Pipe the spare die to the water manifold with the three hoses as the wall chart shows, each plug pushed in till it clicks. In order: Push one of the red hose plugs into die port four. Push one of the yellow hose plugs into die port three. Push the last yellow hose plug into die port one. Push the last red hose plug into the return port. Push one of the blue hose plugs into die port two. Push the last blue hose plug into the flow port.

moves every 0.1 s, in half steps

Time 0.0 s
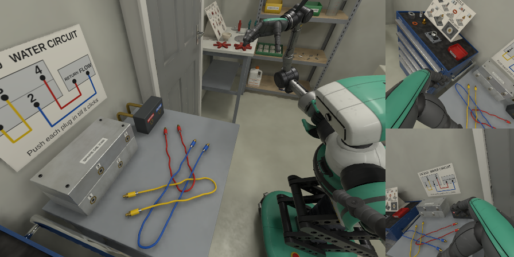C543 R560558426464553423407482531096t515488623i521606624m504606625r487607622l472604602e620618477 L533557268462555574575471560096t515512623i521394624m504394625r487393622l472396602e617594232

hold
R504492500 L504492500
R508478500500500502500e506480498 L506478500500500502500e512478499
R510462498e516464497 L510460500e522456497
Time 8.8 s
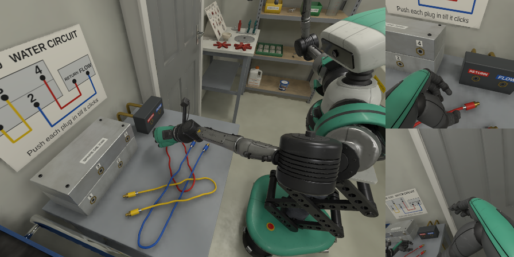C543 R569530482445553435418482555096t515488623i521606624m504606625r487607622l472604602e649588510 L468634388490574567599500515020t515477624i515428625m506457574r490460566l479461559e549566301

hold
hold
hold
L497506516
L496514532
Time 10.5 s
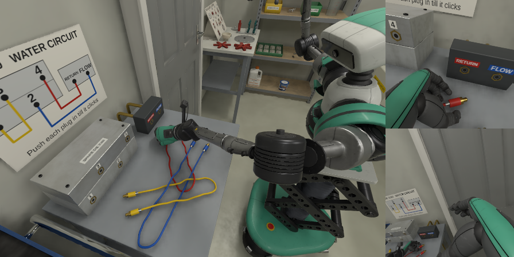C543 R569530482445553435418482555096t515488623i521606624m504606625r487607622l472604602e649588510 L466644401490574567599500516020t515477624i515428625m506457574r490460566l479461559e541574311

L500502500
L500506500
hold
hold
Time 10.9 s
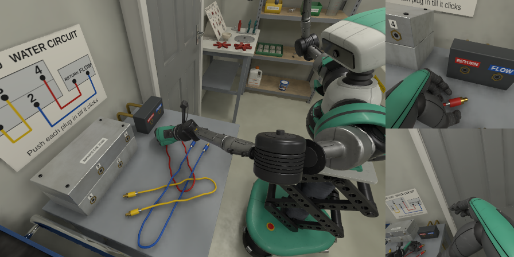C543 R569530481445553435418482555096t515488623i521606624m504606625r487607622l472604602e649588510 L466644401489573567599500516020t516478624i515428625m506457574r490460566l479461559e541574311

Lt499496500i500503500
Lt499490498i501509499m500500497r500500497l500500498
Lt500484496i502514497
Lt499489498i501511498m500500497r500500497l500500497
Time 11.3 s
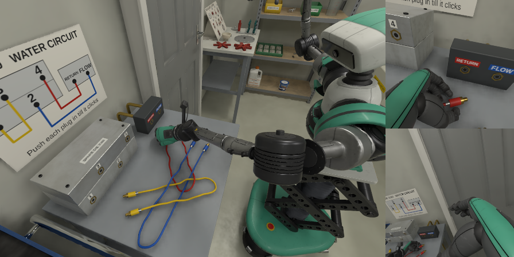C543 R569530482445553435418482555096t515488623i521606624m504606625r487607622l472604602e649588510 L466645401490573567599500516008t517469623i516436624m506457572r490460564l479461558e541574311

Lt500490498i501510498m500500497r500500497l501500497
Lt500491498i501509498m500500497r500500497
L500498500t500489496i502511496m500500497r500500497l501499498
Lt500488496m500500497r500500497l500500498
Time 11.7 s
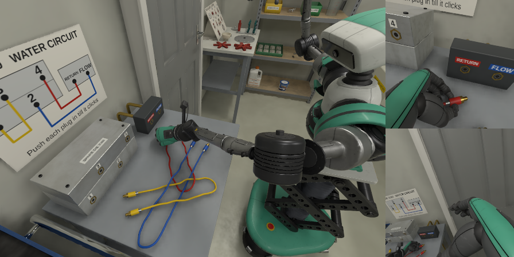C543 R569530482445553435418482555096t515488623i521606624m504606625r487607622l472604602e649588510 L466645401490574567599500516002t517465622i517440624m506457568r490460561l479460555e541574311

Lt500489497i501510497m500500497l500500498
Lt500495499i500504499m500500497r500499497l500500498
L502500500t500497500i500503500m500500497l500499498
Li500504499m500499498
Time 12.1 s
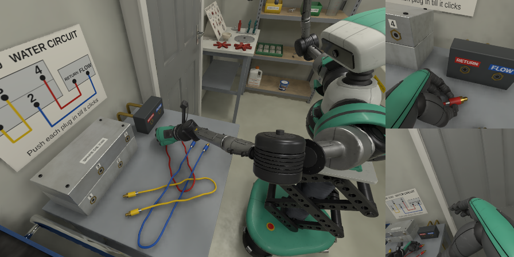C543 R569530482445553435418482555096t515488623i521606624m504606625r487607622l472604602e649588510 L466645401490574567599500516003t516466623i516439624m506457565r490459558l479460552e541574311

Lt500495499i500505499m500499498r500499499
Li500506499m500499499l500499499
L500500502t500493498i501508498r499499499
L500492500t500491497i501510497r499499499
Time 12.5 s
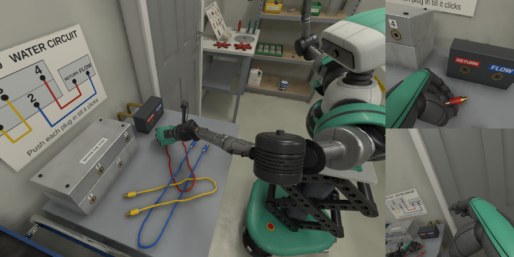C543 R569530481445553435418482555096t515488623i521606624m504606625r487607622l472604602e649588510 L466645401490573567599500516003t516465623i516439625m507455563r490458557l478459551e541574311

L500482500t501488496i502512496r499499499
L500468500t501492498i501508498r500498499
L500460502t501495499i501505499
L500460500
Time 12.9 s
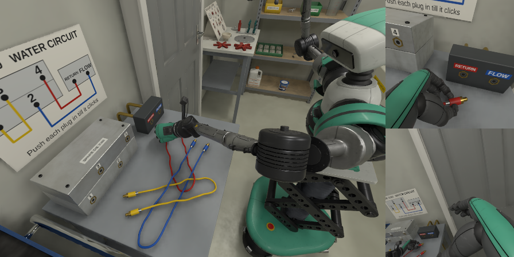C543 R569530482445553435418482555096t515488623i521606624m504606625r487607622l472604602e649588510 L466638401489573567599500516003t516465623i516439625m507455563r490457556l478458551e543569310

L500468500t501494498i501507498
L500482500
hold
hold
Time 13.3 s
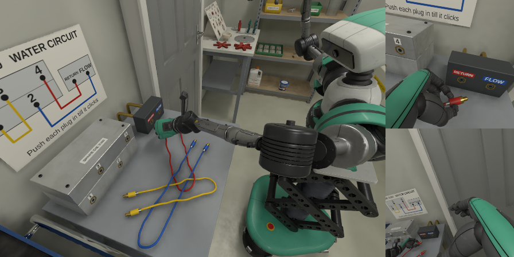C543 R569530482445553435418482555096t515488623i521606624m504606625r487607622l472604602e649588510 L466635401490574567599500516003t516465623i516439625m507455563r490456556l478458551e544567310

hold
hold
hold
L502494496500494498500t500491498i501509497
L502488492500486496500
